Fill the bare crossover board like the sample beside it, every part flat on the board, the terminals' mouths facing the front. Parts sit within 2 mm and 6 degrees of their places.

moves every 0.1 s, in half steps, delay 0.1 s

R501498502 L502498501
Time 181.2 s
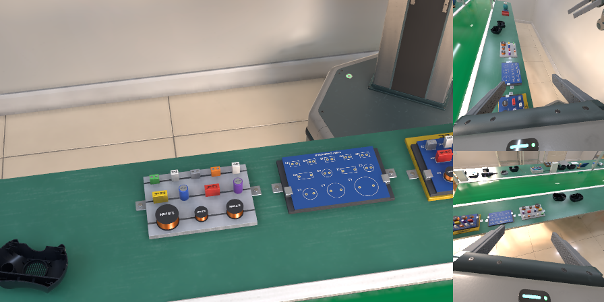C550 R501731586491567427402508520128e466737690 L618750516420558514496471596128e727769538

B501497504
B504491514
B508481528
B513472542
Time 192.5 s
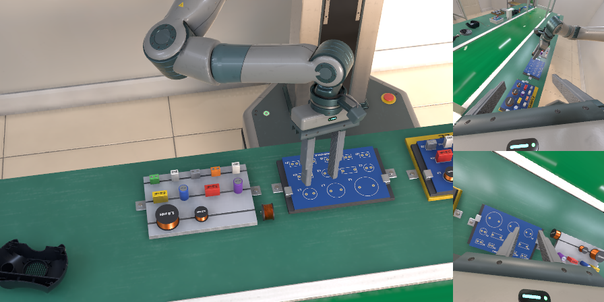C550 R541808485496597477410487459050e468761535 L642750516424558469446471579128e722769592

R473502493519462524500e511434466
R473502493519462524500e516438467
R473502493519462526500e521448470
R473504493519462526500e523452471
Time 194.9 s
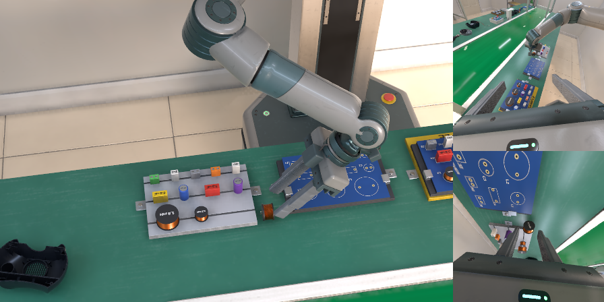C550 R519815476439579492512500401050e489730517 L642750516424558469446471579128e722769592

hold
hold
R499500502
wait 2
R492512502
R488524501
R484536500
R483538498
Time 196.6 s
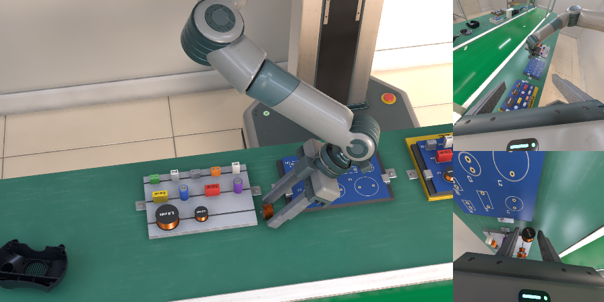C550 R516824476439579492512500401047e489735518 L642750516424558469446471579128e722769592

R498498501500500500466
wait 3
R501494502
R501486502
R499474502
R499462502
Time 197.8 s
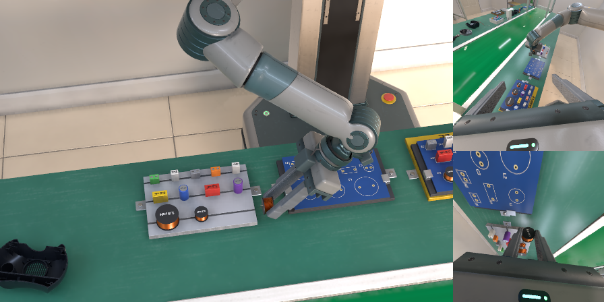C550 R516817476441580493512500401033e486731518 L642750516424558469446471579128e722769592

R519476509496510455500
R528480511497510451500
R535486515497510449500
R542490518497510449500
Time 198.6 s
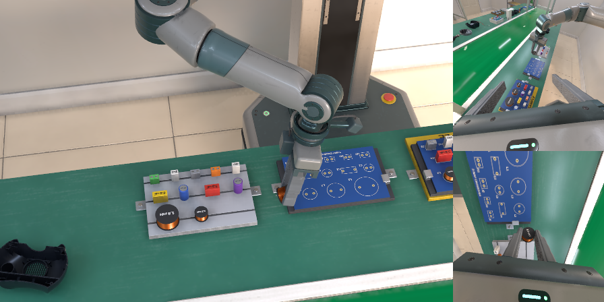C550 R526812479486599493500493400033e464730528 L642750516424558469446471579128e722769592

R560496523496510447500
R561496525496510447500
R560498523496510447500e453526542
R558500524497508449500
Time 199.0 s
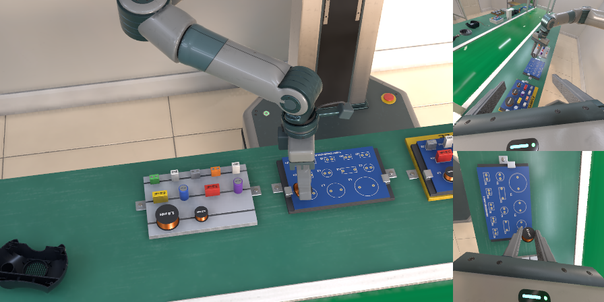C550 R535812482510599491493492401033e456734535 L641750516424558469446471579128e722769592

R556504522497508449500
R551506521497510449500
R546506518496510447500
R542506518496510447500
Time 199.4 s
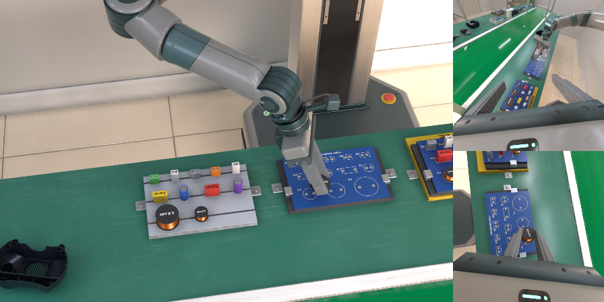C550 R545813486540591488485493401033e448739542 L641750516424558469446471579128e722769592

R535508515496510447500
R530508513496510447500
R521508509496508454500
R512506505496508462500
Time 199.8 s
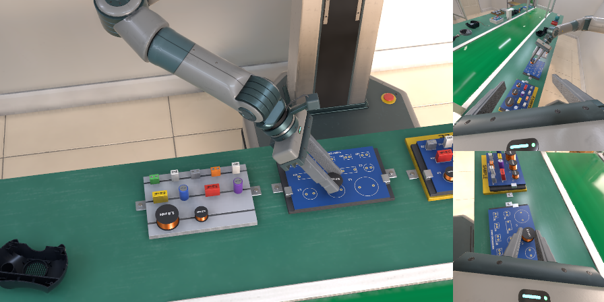C550 R551814488561578485479497402033e442746550 L641750516424558469446471579128e722769592

R503506503497506472500
hold
R501502502
hold
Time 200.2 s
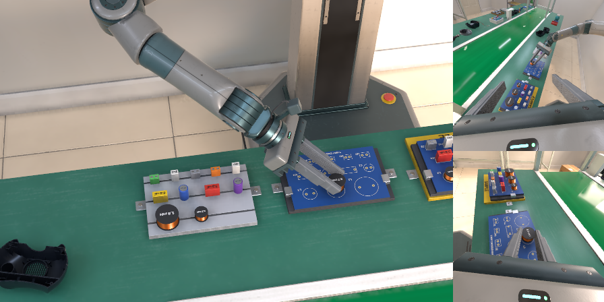C550 R553816489575563480475500403033e440751556 L641750516424558469446471579128e722769592

hold
hold
R501500502
R501502502
R501504502
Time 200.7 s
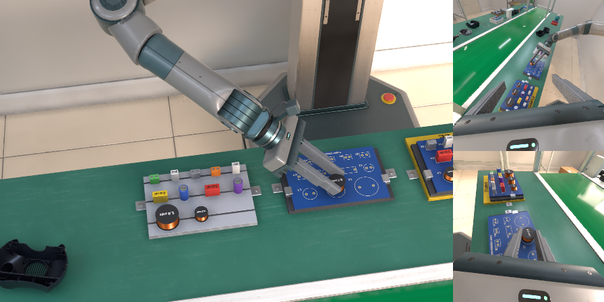C550 R553816489576562480475500403033e439752556 L641750516424558469446471579128e722769592

hold
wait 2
R501500502500502500500
R500500500500504500500
R500502500
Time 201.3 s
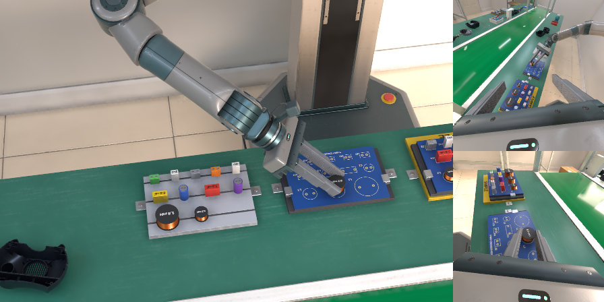C550 R553817489576562480474500403033e440752556 L641750516424558469446471579128e722769592

R500504500
R501506502
R501508502
R501508502
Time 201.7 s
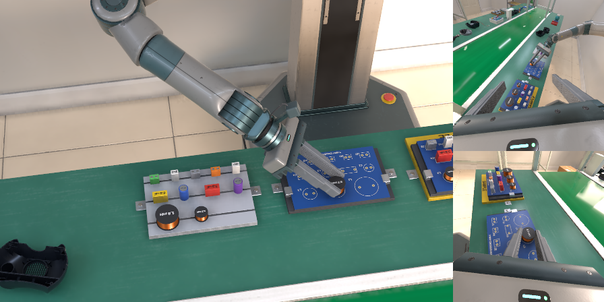C550 R553818489576562479473500404033e440752556 L641750516424558469446471579128e722769592

R501508502
hold
hold
hold
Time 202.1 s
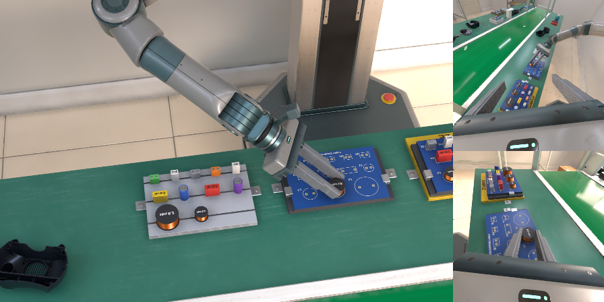C550 R553819489576561478473500404033e440753556 L641750516424558469446471579128e722769592

R499502502502500499511
hold
R501500502
hold
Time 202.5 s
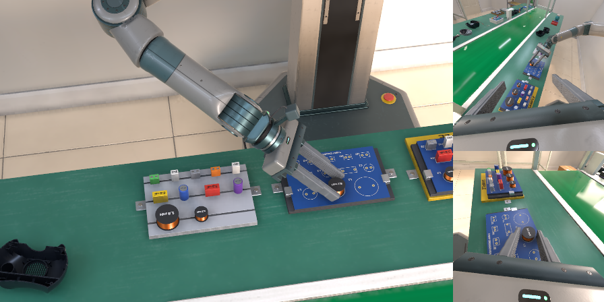C550 R553820489576562479473500404044e440753556 L641750516424558469446471579128e722769592

R501494502
R501482502
R501466502
R499446502
R494436500500502500500
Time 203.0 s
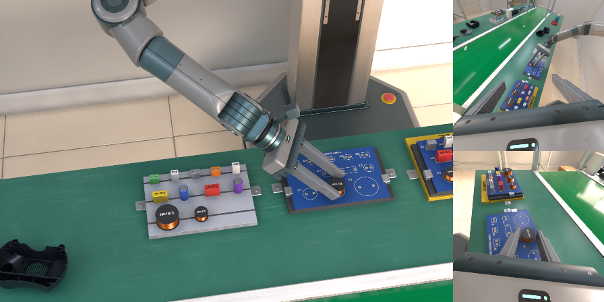C550 R553818489576561479473501404044e440753556 L641750516424558469446471579128e722769592

R474442495503510503500
R452456490506518507500e476458513
R431474483511528509500e472454518
R418486481514536513500
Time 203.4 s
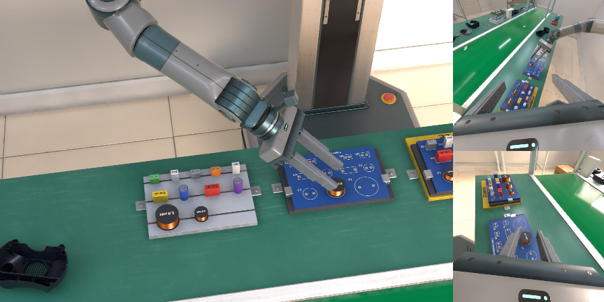C550 R551810488575562477470501405044e437747557 L641750516424558469446471579128e722769592

R413496478516542512500
R412500480516544514497
R409502479516546514500
R410502481517546516500
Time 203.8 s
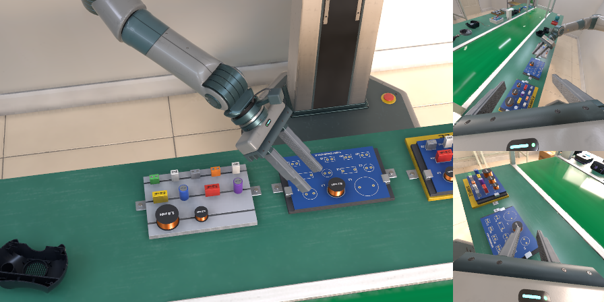C550 R536808484564570467449506414044e432741562 L641750516424558469446471579128e722769592

R409502479517546516500
R410502481516546514500
R408502481516546514500
R408500483516546514500
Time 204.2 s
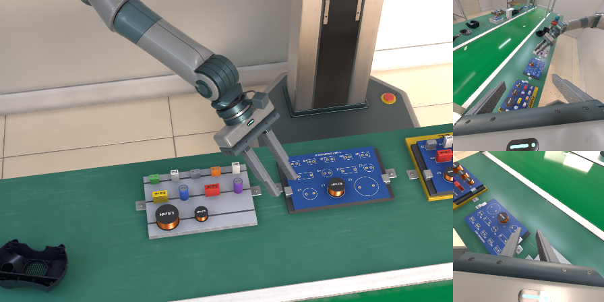C550 R522808481548578460429508430041e429737565 L641750516424558469446471579128e722769592

R408500483517544516500
R408502483517544516500e499484496
R407502484515544517500
R409500485515546517500
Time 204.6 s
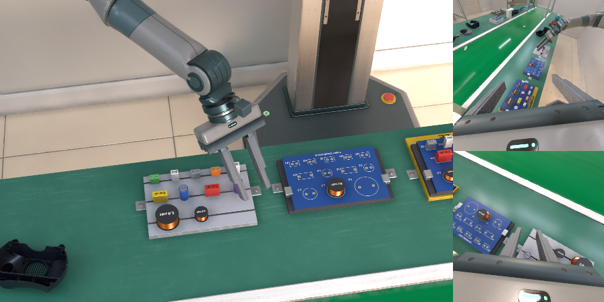C550 R507809478531585458413508451041e428735566 L641750516424558469446471579128e722769592

R408502488517546516500
R410502487516544514500
R414506488513536511500
R424510487509524510500
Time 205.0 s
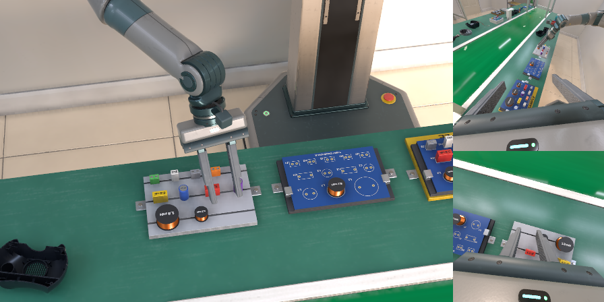C550 R492810475514591460403503474041e428734565 L641750516424558469446471579128e722769592

R444514492
R464514495503506503500
R481510499
hold
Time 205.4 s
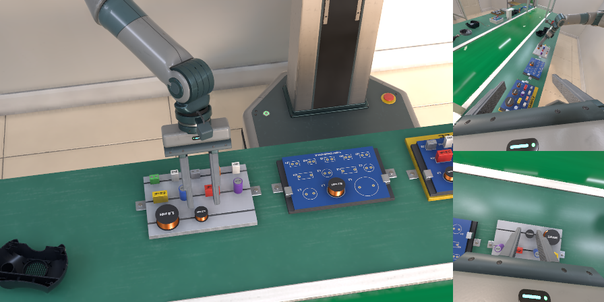C550 R482812473506593463401500485041e428734566 L641750516424558469446471579128e722769592

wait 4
R501498502
hold
R502498501
hold
hold
R501510502
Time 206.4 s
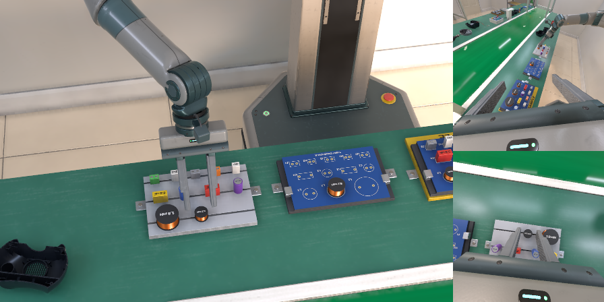C550 R481813473506593464401500485041e428734565 L641750516424558469446471579128e722769592

R501522504
R501536504
R501540502498500501500
R501536502
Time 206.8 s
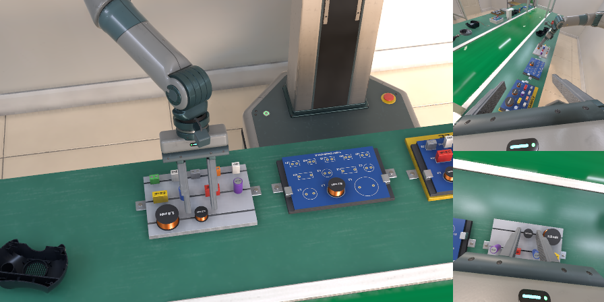C550 R481816473506593464401500485041e428735565 L641750516424558469446471579128e722769592

R501526502
R502514501
hold
hold
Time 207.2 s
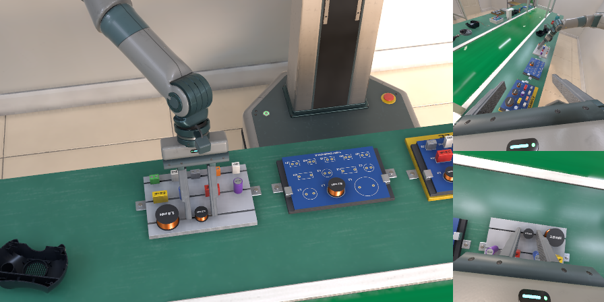C550 R481821473506593463401500485041e429737565 L641750516424558469446471579128e722769592

hold
R501498502500500500460
hold
hold
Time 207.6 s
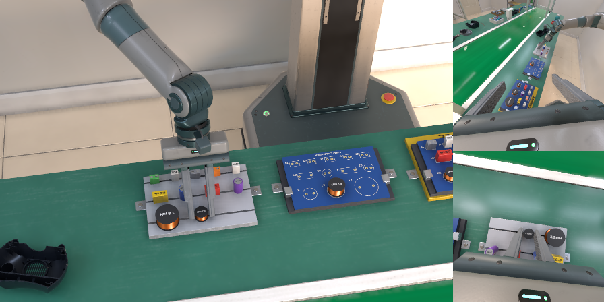C550 R481821473506593463401500485026e429737565 L641750516424558469446471579128e722769592

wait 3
R501496502
R501482502
R501464502
R502440501
R511426503e497472497
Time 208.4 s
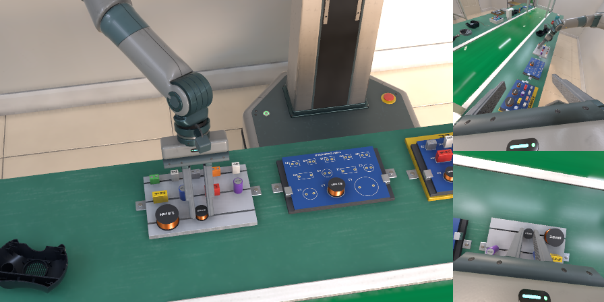C550 R481820473506593463401500485025e429737565 L641750516424558469446471579128e722769592

R538428510
R569442519
R602464526
R624480531
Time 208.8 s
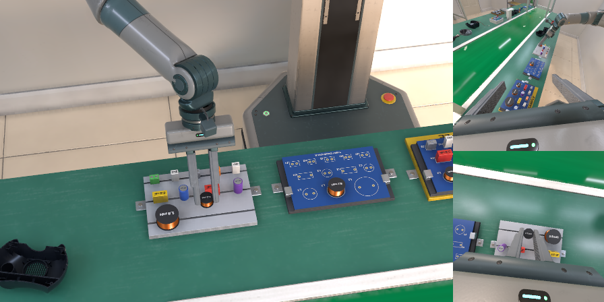C550 R486809474506593463401500485025e429733564 L641750516424558469446471579128e722769592

R637490533
R640494535e557524429
R640496535e566524424
R637498533e574526422
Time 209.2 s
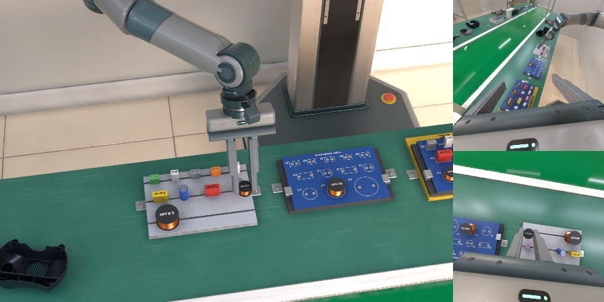C550 R507807479505593463401500485025e435736555 L641750516424558469446471579128e722769592

R633500532e577528425
R622506529e577530432
R600516527e568528444
R578528520
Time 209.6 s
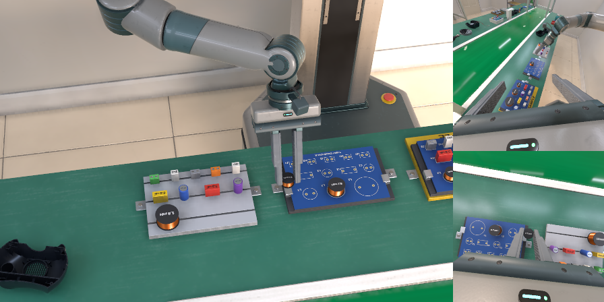C550 R528807484505593463401500485025e447740544 L641750516424558469446471579128e722769592

R549540514
R525548508
R509544504
R503534503
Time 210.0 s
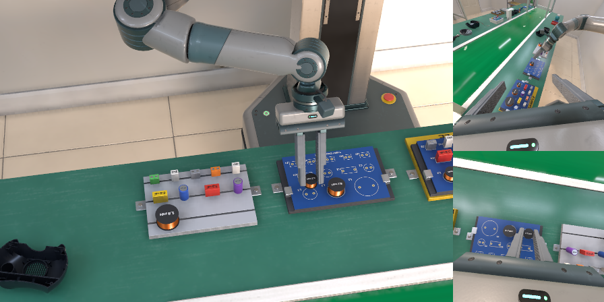C550 R538813486505593463401500485025e454745539 L642750516424558469446471579128e722769592

R501518502
R499508502
hold
hold
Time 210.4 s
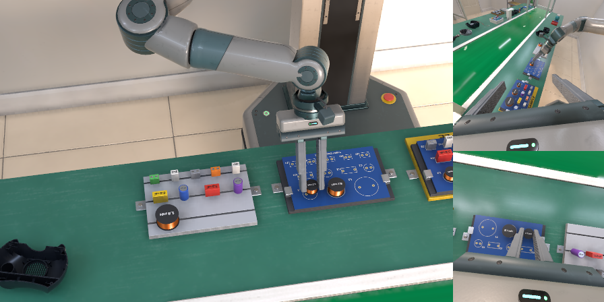C550 R539817487506593463401500485025e455747539 L641750516424558469446471579128e722769592

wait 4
R498498501
hold
hold
hold
R499500502
R499502502
hold
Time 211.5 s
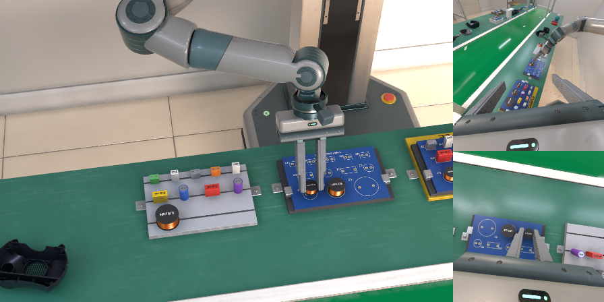C550 R538817486506593463401500485025e454748539 L641750516424558469446471579128e722769592

R501502502
hold
hold
hold
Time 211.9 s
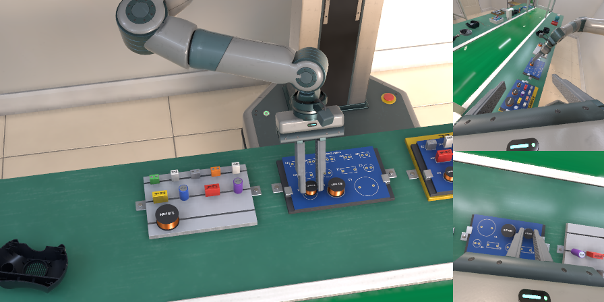C550 R538818487506593463401500485025e455748539 L641750516424558469446471579128e722769592

hold
R500500500
R500502500
R500506500
R499506502
R499508502
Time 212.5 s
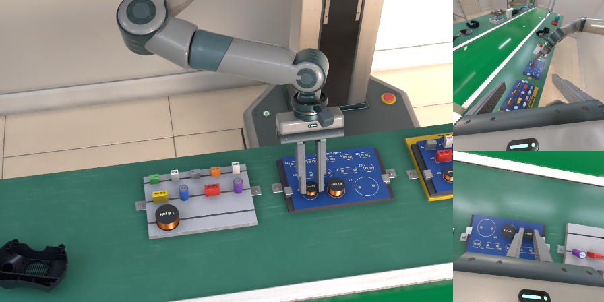C550 R538818486506593463401500485025e455748539 L641750516424558469446471579128e722769592

R499508502
R499512502
hold
hold
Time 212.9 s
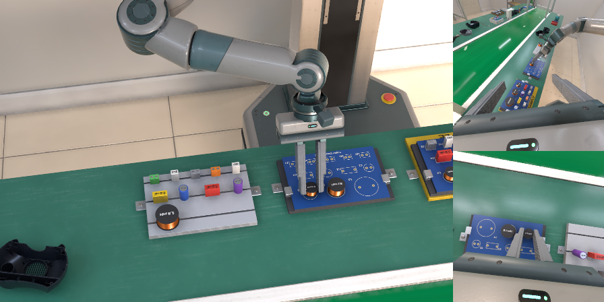C550 R538819486506593463401500485025e455749539 L642750516424558469446471579128e722769592

hold
R499504502
R499498502
R499494502
R499492502
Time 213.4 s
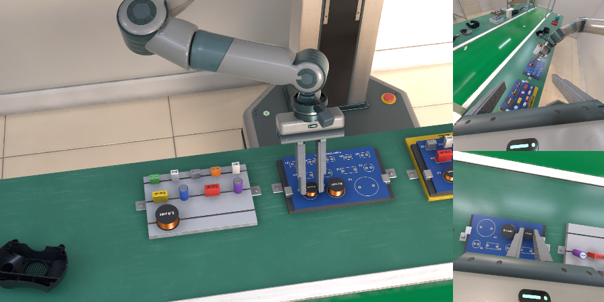C550 R538819486505593463401500485025e455749539 L642750516424558469446471579128e722769592

hold
hold
hold
hold
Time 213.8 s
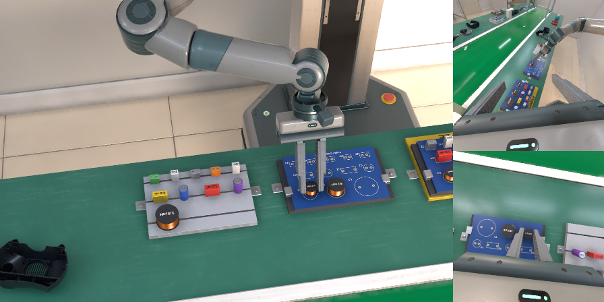C550 R538818486506593463401500485025e455748539 L641750516424558469446471579128e722769592

hold
R498500501
R499502502
R499504502
R499506502
R501508502
R500510500
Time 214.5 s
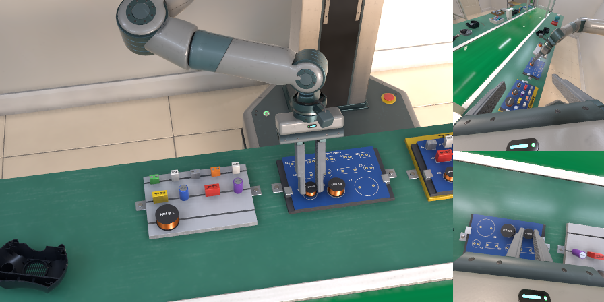C550 R538819486506593463401500485025e455749539 L641750516424558469446471579128e722769592

R501508502
R499506502
R499502502
hold
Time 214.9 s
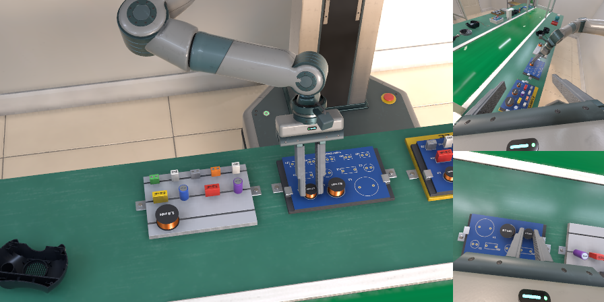C550 R538820486506593463401500485025e455749540 L641750516424558469446471579128e722769592

hold
R499500502500500500510
R499500502500500500509
hold
hold
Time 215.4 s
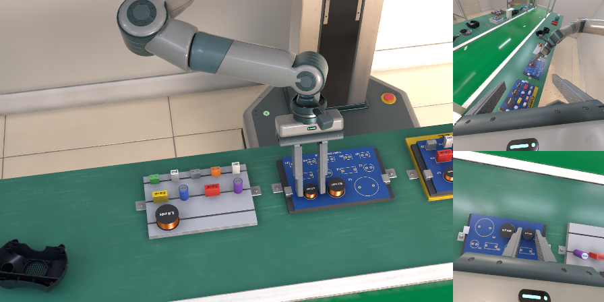C550 R538821486506593463401500485035e455749540 L642750516424558469446471579128e722769592

R501490502
R501472502
R498454501
R494438500
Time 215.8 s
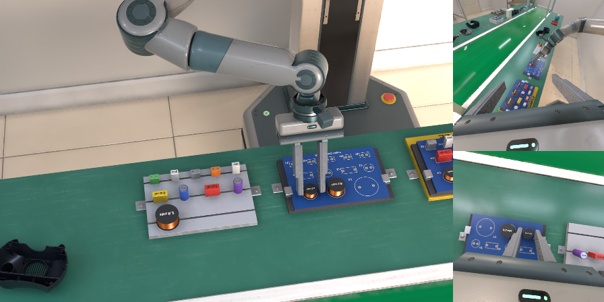C550 R538820487506593463401500485034e455749540 L641750516424558469446471579128e722769592

R474438495e480462503
R445450490e460460521
R410468483e439462543
R382484478e427466561
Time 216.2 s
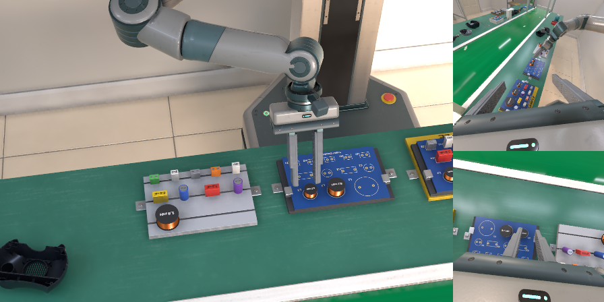C550 R535811486506593463401500485034e452744540 L642750516424558469446471579128e722769592

R364492473500500500510e420468573
R358496472e423470577
R355496471498500501512e433472574
R355498471e439472573
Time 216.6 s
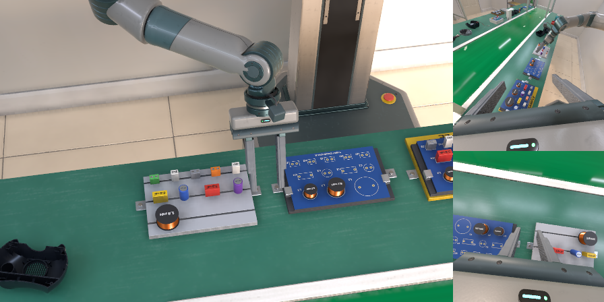C550 R512809481506593463401500485056e439738551 L641750516424558469446471579128e722769592

R355498471498502501504e446470568
R355498471e455474562
R358498472
R360498472
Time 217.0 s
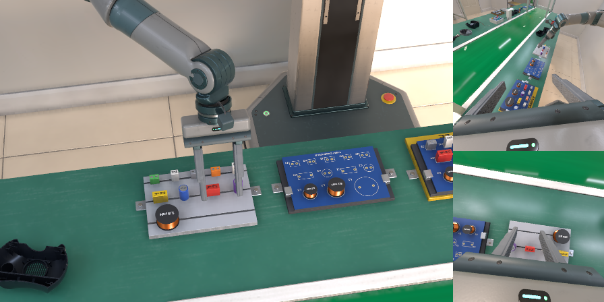C550 R492809476506593463401500485060e430733562 L641750516424558469446471579128e722769592

R373502474498500501500
R390508478
R417514485
R448518491
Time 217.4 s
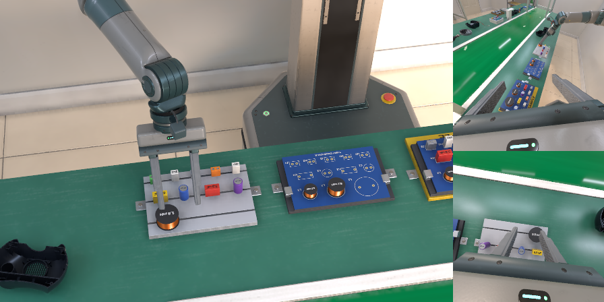C550 R471809472506592462401500485060e425731570 L641750516424558469446471579128e722769592

R472514495
R487510499
hold
hold
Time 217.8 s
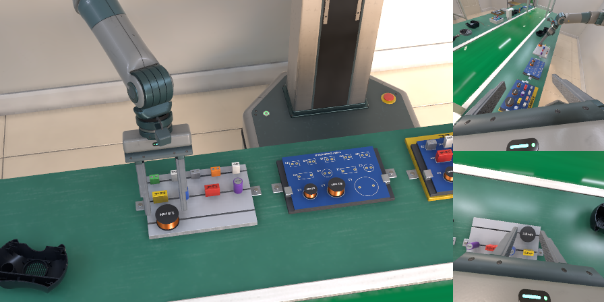C550 R464812470506592462401500485060e425731571 L641750516424558469446471579128e722769592

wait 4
R503496503
hold
hold
hold
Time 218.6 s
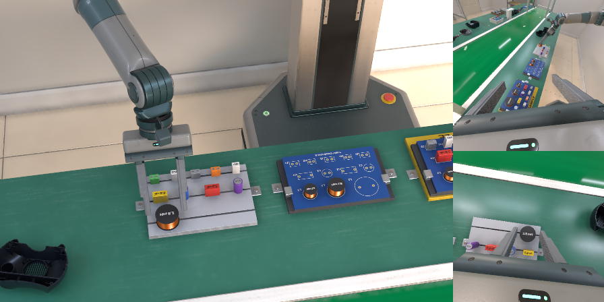C550 R464812470505592462401500486060e425731571 L641750516424558469446471579128e722769592

R502510501
R502522501
R502536501
R501538502
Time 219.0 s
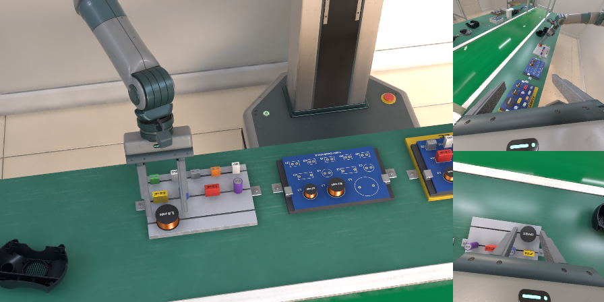C550 R464814470505592462401500486060e425732571 L641750516424558469446471579128e722769592

R501534502
R501524502
R501512502
hold
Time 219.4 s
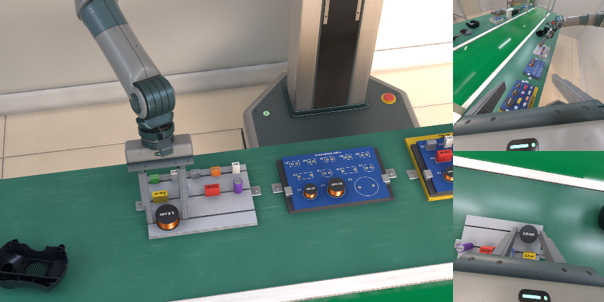C550 R464820470505592462401500486060e425734570 L641750516424558469446471579128e722769592

hold
hold
R502498501500500500460
R502500501500500500460
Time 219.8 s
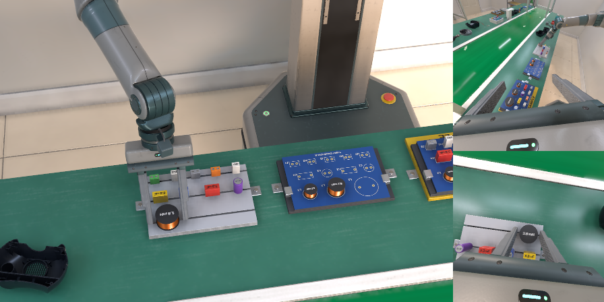C550 R464821470505592462401500486058e426734570 L641750516424558469446471579128e722769592

R502500501500500500460
R501500502500500500490
R501500502500500500490
R501500502500500500490
R501490502
R501474502
R502452501
R507430502
